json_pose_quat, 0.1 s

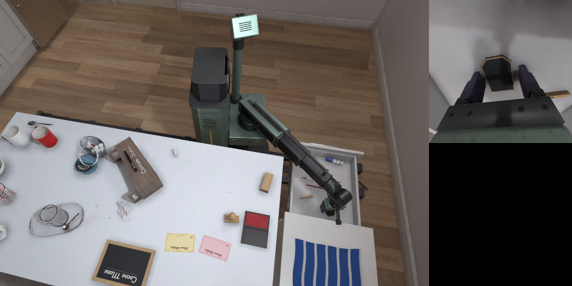R 469 -517 13, 0 0 -100, -99 -12 0, 66. Base. Camera -90 -958 1426, -5 51 -86, 100 5 -3
{"arm": {"position": [0.469, -0.517, 0.013], "rotation": [0.000, -0.749, 0.662, -0.001], "gripper": 0.066}, "base": [0.000, 0.000, 0.000]}

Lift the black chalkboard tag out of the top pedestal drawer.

{"arm": {"rotation": [0.000, -0.750, 0.662, -0.001], "gripper": 0.026}}
